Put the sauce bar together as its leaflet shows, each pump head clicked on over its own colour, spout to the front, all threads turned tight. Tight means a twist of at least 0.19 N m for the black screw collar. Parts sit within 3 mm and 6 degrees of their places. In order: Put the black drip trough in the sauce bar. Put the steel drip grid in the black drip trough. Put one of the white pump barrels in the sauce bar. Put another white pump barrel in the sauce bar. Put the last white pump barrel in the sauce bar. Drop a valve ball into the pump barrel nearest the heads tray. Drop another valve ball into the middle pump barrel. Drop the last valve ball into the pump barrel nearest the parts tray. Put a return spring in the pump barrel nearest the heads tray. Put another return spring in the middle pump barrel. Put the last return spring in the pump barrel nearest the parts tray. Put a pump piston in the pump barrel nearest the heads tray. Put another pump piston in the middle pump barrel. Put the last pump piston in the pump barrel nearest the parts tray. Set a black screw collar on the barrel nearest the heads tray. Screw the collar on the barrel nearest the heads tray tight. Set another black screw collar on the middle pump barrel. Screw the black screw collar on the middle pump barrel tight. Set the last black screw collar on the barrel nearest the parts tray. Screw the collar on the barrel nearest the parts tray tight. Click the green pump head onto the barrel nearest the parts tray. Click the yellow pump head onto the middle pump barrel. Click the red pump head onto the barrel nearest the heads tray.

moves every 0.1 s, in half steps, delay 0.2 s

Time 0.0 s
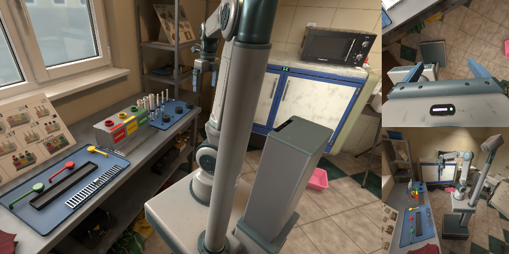C532 R520583466500600500573500568110e530508380

hold
B500500498
B500500494
B500500488
B500500481
B500500474
B500500468
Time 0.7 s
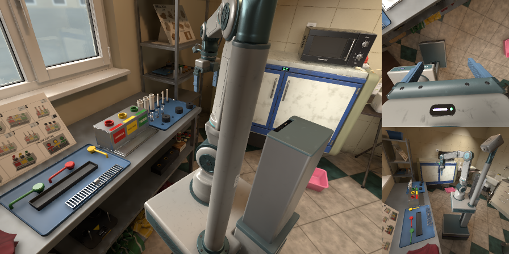C532 R522583466500600500575500567110e531508381

B500500463
R503500501 B500500458
B500500453
B500500448
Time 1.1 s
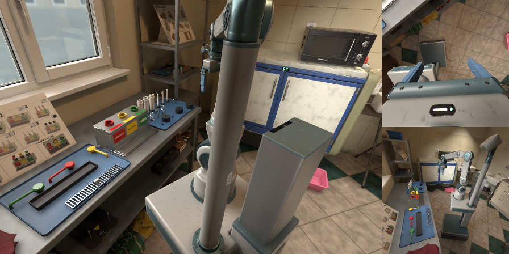C532 R532583467500600500581500559110e533508381

B500500443
B500500438
B500500434
B500500430
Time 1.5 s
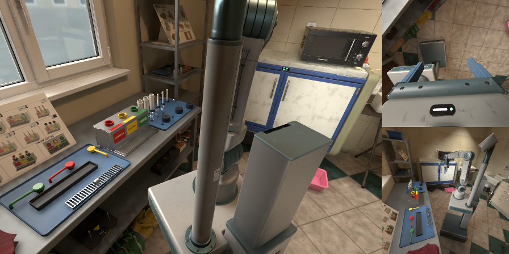C532 R549583466500600500589500545110e535508381

B500500427
B500500423
B500500421
B500500418
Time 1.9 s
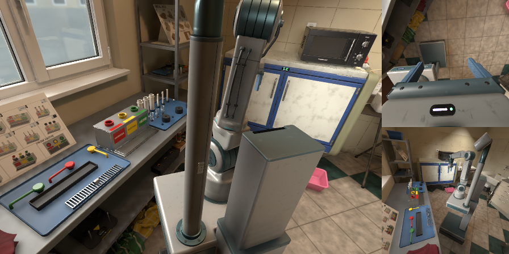C532 R567583462500600500596500528110e538508381

B500500416
B500500414
B500500413
B500500413
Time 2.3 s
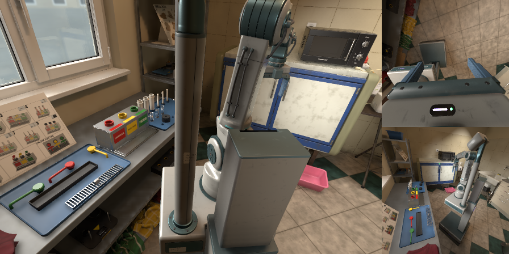C532 R589583452500600500600500504110e542508380

B500500413
B500500413
B500500413
B500500414
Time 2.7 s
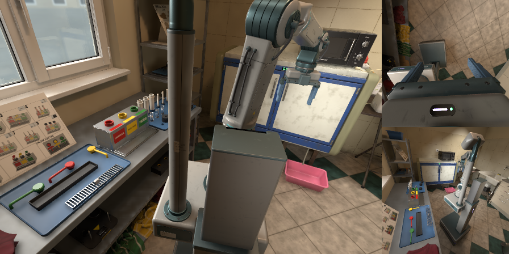C532 R610583435500600500598500479110e546508378

B500500416
B500500419
B500500421
B500500424
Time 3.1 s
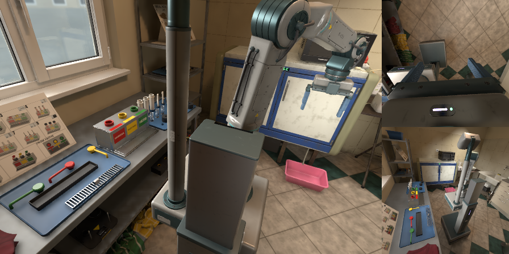C532 R627583411500600500588500452110e549508374

B500500427
B500500431
B500500435
B500500440
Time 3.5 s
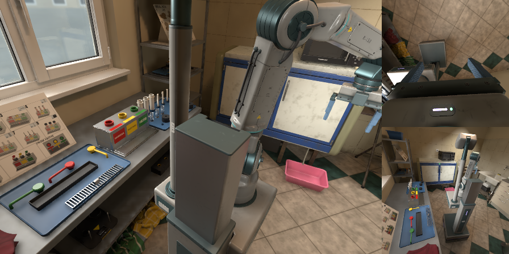C532 R635583389500600500575500434110e551508370

B500500445
B500500449
B500500454
B500500460
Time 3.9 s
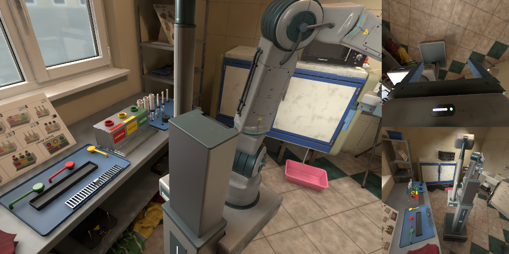C532 R637583371500600500562500421110e551508368

B500500466
B500500472
B500500477
R499500503 B500500484
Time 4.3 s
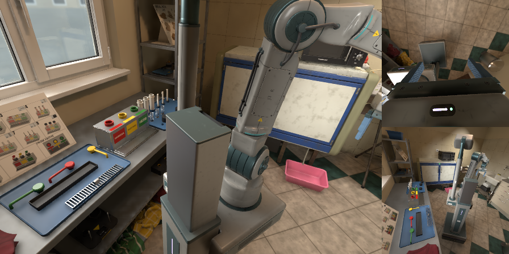C532 R638583360500600500553500415110e552508366

B500500490
hold
B501500501
B502500507
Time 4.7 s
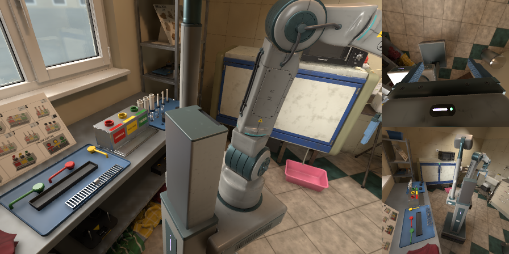C532 R637583355500600500549500413110e552508365

B504500513
B507500520
B509500525
R501500502 B510500530
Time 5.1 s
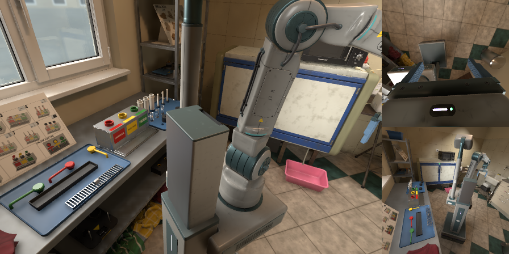C532 R638583357500600500550500413110e552508366

B512500534
B514501539
B515501544
R501500502 B517501548
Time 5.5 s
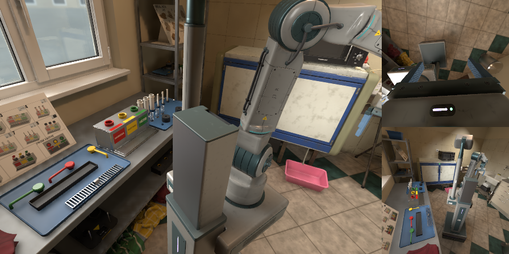C532 R642583368500600500557500418110e556508370

B518501552
B520501556
B521501561
B523501564
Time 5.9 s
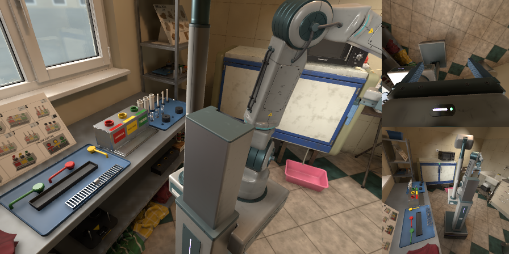C532 R646583387500600500568500427110e561508376

B524502568
B526502572
B526502574
R498500501 B527502576
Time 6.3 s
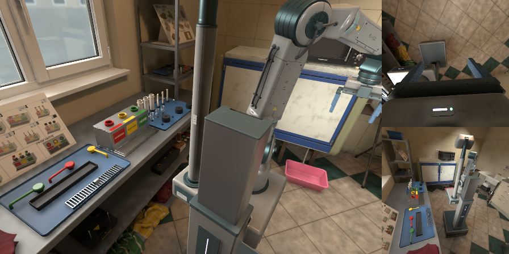C532 R648583414500600500581500441110e566508387

B528502579
B529502581
B529503583
B530503585
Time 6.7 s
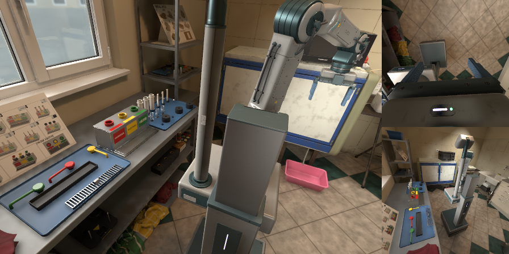C532 R642583449500600500593500464110e570508404

B530503585
B531503583
R500500500 B531503585
B531503585
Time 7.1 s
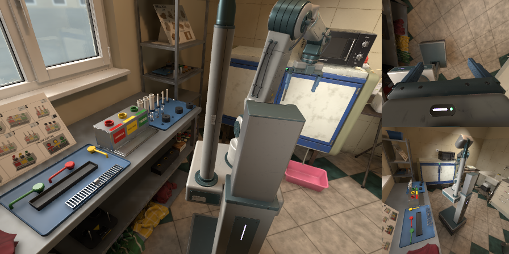C532 R629583478500600500599500486110e570508415

B530503586
B530503585
B530503584
B529503582
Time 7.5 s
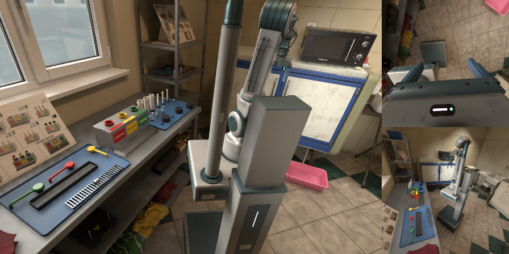C532 R607583507500600500599500512110e566508431

B529503580
B528503578
B527503575
B526503573
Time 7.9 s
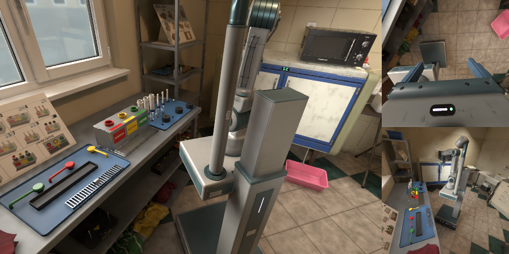C532 R576583530500600500592500540110e557508447

B525502570
B524502567
B523502565
B522502562
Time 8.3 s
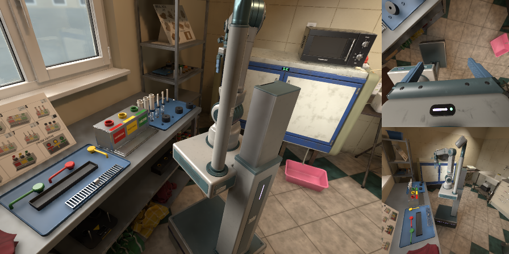C532 R551583541500600500582500557110e550508455

B520502557
B519502553
B517502549
B515502544
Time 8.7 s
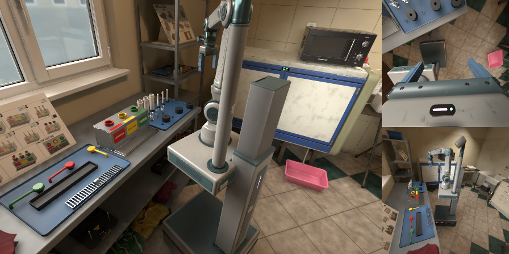C532 R522583546500600500568500573110e538508462

B514502539
R503500501 B512502534
B510501529
B509501524
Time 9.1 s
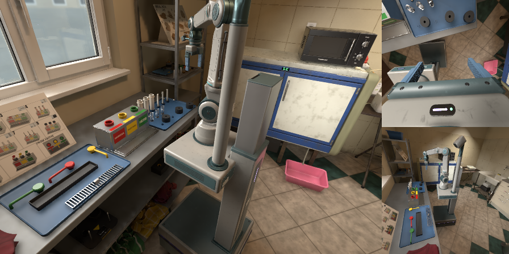C532 R504583547500600500558500581110e531508466

B507501521
B505501515
B503501510
hold
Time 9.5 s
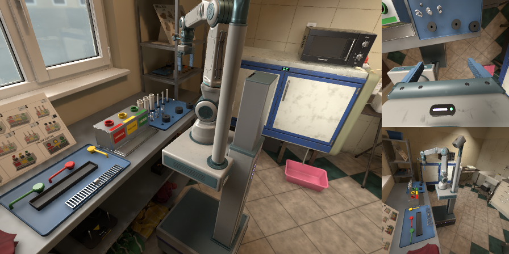C532 R495583546500600500553500585110e528508467

hold
hold
R486508480500494500500 B500500500
R470518460500486500500
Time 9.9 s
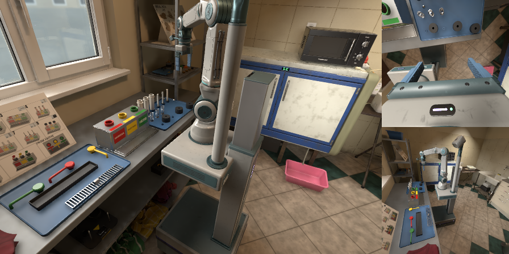C532 R493583546500600500552500586110e527508467

R455528441500480500500
R446534428500476500500
R439538421500472500500
R439538418500472500500
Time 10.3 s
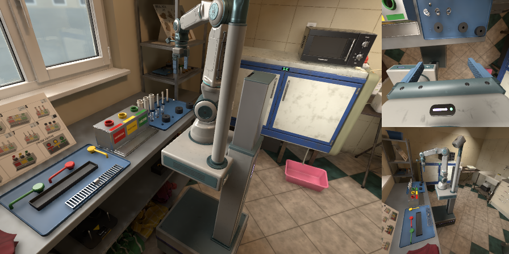C532 R488587539500600500544500590110e531508465

R440538420500472500500
R439538421498472501500
R439538421498472501500
R440538420498472501500
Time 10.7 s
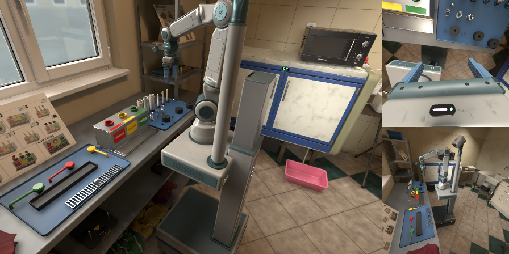C532 R475595521501600500524499597110e535508464

R440538420498472501500
R440538420500474500500
R438538419500474500500
R439538418498472501500
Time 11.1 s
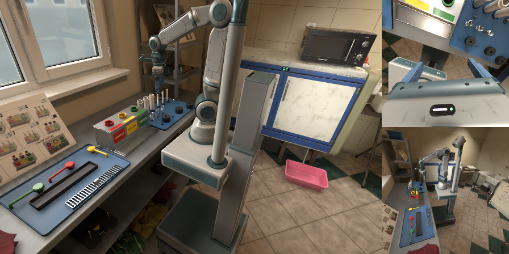C532 R462603504500600500503500600110e530508465

R440538420498472501500
R440538420498472501500
R439538421498472501500
R439540421498472501500
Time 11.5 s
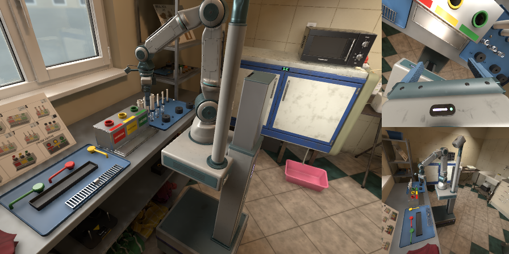C532 R448612487501600500483500599110e519507464

R440538420498472501500
R440538420501472502500
R440538420501474502500
R440538420498474501500e430522465
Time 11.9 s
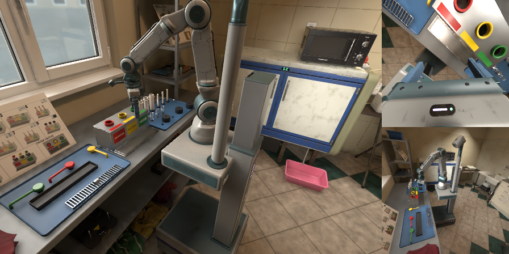C532 R435620470501600500463501593110e504509460

R439538421498472501500
R439540421498472501500
R441544421498472501500
R443546423498474501460
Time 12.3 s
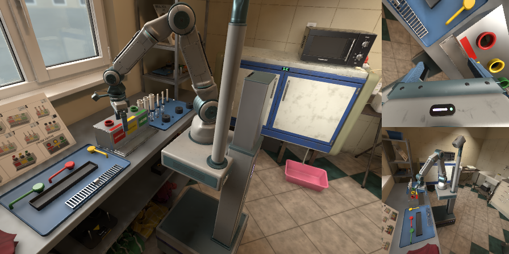C532 R420630450500600500442500582110e485515451

R444550425500474500460
R443554427500474500460
R444556429498476501460
R447556430499476503474
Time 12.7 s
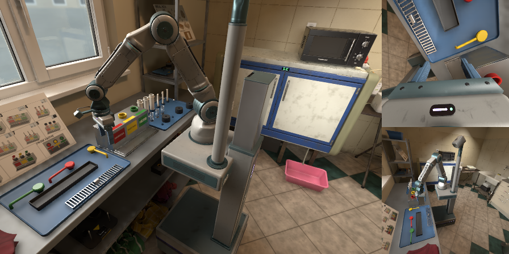C532 R408640434501600500427501569056e470525444

R448558431499476503500
R450556435498478501500e449562460
R459544448500482500500e460552467
R472530463500486500500e474536479
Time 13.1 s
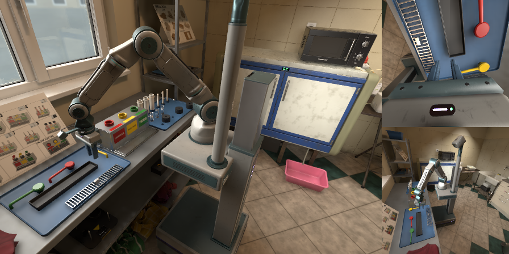C532 R397651420500600500417500556027e460534438

R486514483
R495506496
hold
hold
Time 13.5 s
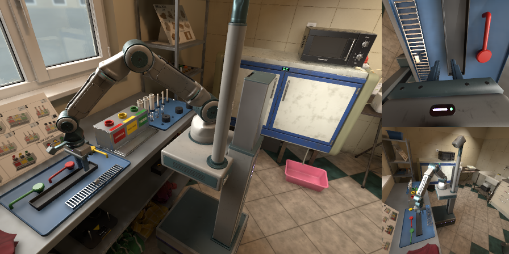C532 R391658412501600500412501547027e454543433

R499514503499500503500
R498528504
R497536502
R497534499
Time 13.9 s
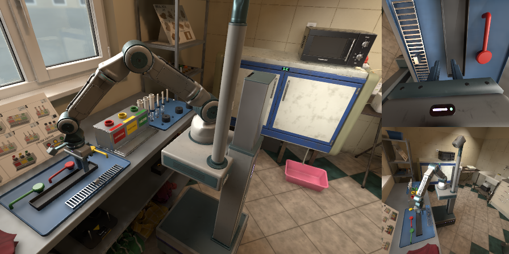C532 R391661412500600500412500547027e454543433

R500530500
R501524502
R500514500
hold
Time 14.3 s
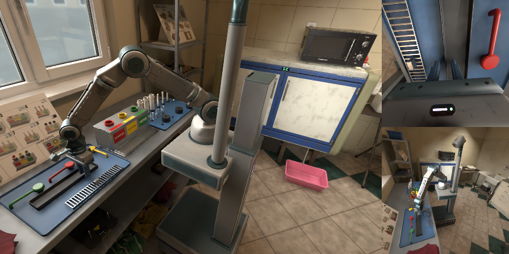C532 R390668412500600500412500547027e450548432

R500500500
R501500502500500500474
hold
hold
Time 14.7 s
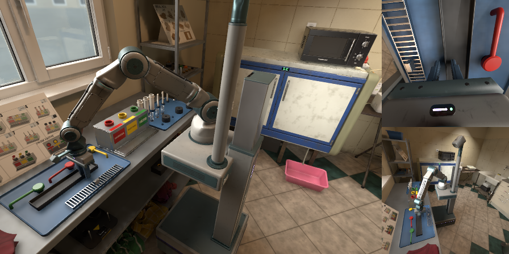C532 R390669412500600500412500547026e450548432

hold
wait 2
R501478502
R507458503
R527452515
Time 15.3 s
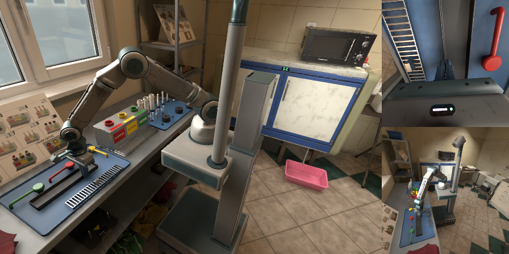C532 R390669412500600500412500547002e450548432

R551460528
R571468541
R584472549
R589480553
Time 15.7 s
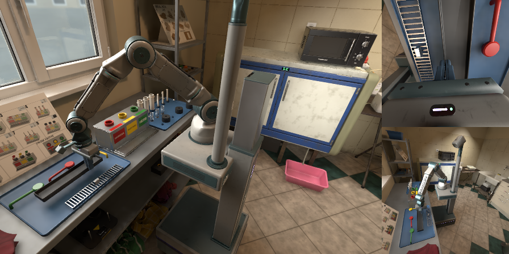C532 R398660416499600500412500547002e456540435

R587488557
R575494567
R560498580
R549500590
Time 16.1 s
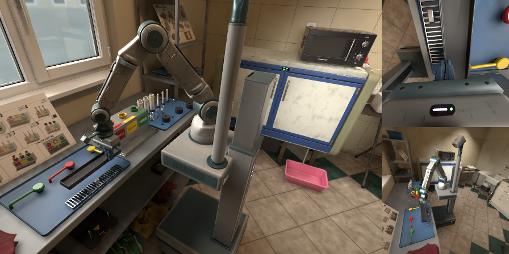C532 R417656428499600500412500547002e467528442

R547500594e522480543
R547502597
R547504597
R547506597
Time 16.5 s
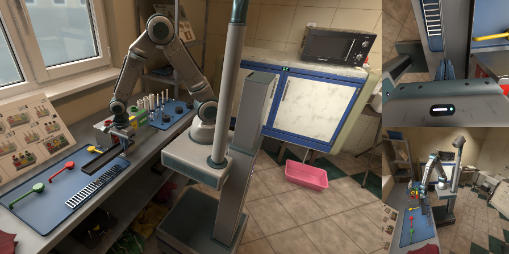C532 R429656450500600500412500547002e473521454

R548506595
R548506595
R547508597
R547508597
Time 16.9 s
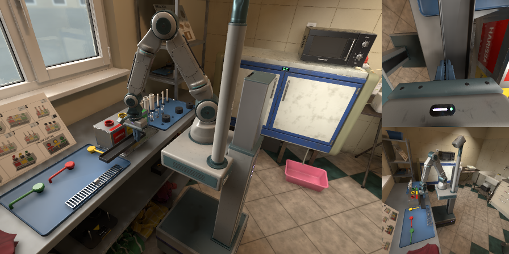C532 R440658470500600499412500547002e477519466

R545508590
R537506572
R525504551
R512502525
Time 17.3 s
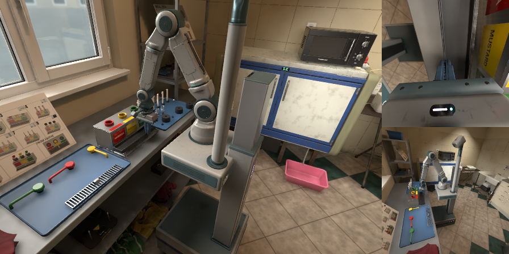C532 R449659489500600499412500547002e480519478

hold
hold
hold
R491506504501498509500
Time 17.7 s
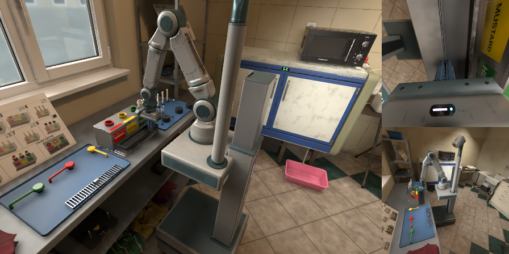C532 R451660492500600500412500547002e481519480

R483512507503498515500
R483516507504498517500
R486516505503498512500
R492518503501500509500
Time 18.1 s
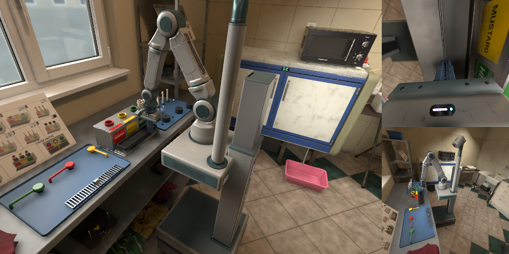C532 R448662493492600502412492546002e479520482

R498518501
R502512503500500500500
R503506505
R502502503503500498500
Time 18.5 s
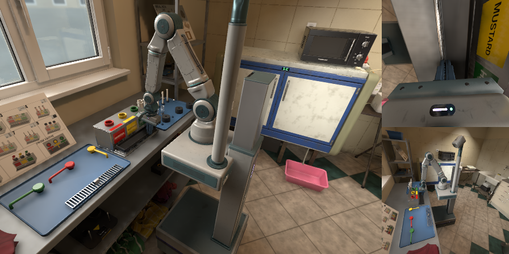C532 R447665494488599502412488546002e477522484

R503502501505500497500
R502502496
R505502497501500497500
R504502499494500492500
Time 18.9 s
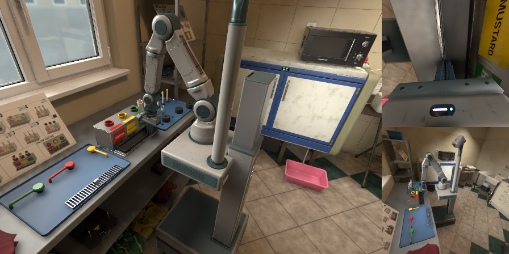C532 R447666494490599505412489545002e475523482

R502502499491498484500
R497502499494498487500
R497500499495498493500
hold
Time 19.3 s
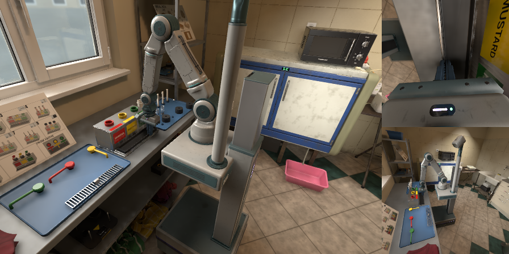C532 R448667494498600501411498546002e473524483

R500500500
hold
hold
R500500500500500500516
hold
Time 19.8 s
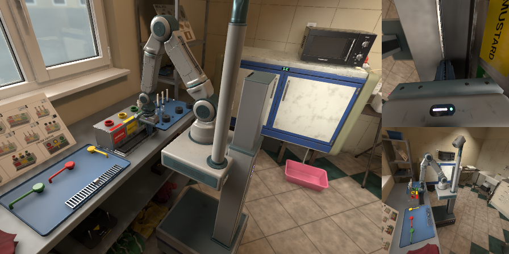C532 R448667494499600500411500546002e473525484

hold
hold
R500488500
R499468498e524480479
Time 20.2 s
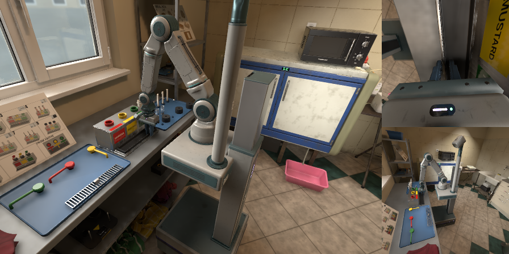C532 R448667494500600500411500546018e473525484

R494458485500506500500e530474465
R485460460498518501500
R473468436498532501528
R465474417497540502500
